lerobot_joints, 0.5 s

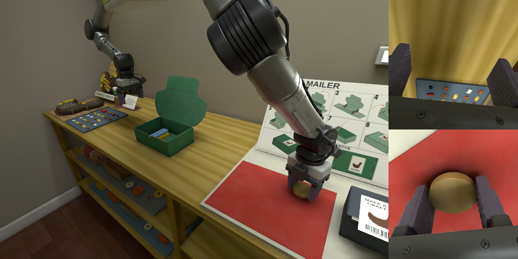R joints -16 49 -23 69 55 -44 -4, 211 -550 39, 0 0 -100, 2 -100 0, 52. L joints -33 53 -67 128 -14 -70 8, -43 224 183, 0 0 -100, -95 -30 0, 94. Torso joints 751. Base. Camera -263 -781 478, 44 78 -45, 85 -52 -7
{"right_j1.pos": -15.5, "right_j2.pos": 49.4, "right_j3.pos": -22.5, "right_j4.pos": 68.8, "right_j5.pos": 55.1, "right_j6.pos": -44.2, "right_j7.pos": -4.5, "right_grip.pos": 55, "left_j1.pos": -32.6, "left_j2.pos": 53.3, "left_j3.pos": -66.8, "left_j4.pos": 128.4, "left_j5.pos": -14.1, "left_j6.pos": -69.9, "left_j7.pos": 8.5, "left_grip.pos": 100, "t1.pos": 751.5, "forward.pos": 0.0, "left.pos": 0.0, "turn_left.pos": 0.0}

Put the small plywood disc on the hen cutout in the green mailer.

{"right_j1.pos": -30.0, "right_j2.pos": 54.2, "right_j3.pos": -19.1, "right_j4.pos": 96.5, "right_j5.pos": 40.8, "right_j6.pos": -50.6, "right_j7.pos": 18.3, "right_grip.pos": 54, "left_j1.pos": -32.7, "left_j2.pos": 53.4, "left_j3.pos": -66.7, "left_j4.pos": 128.4, "left_j5.pos": -14.1, "left_j6.pos": -69.9, "left_j7.pos": 8.5, "left_grip.pos": 100, "t1.pos": 751.4, "forward.pos": 0.0, "left.pos": 0.0, "turn_left.pos": 0.0}
